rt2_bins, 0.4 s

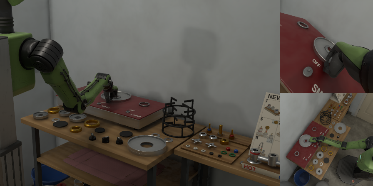R 710 -111 877, 19 3 -98, 98 7 19, 0, tips 17 38 107, 19 53 108, 6 45 63, -10 43 56. Base. Camera -1060 -1014 1559, 88 36 -30, 38 -92 2

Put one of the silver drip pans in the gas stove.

0 128 128 127 128 128 128 242 128 118 130 126 138 131 128 128 129 128 127 130 128 128 128
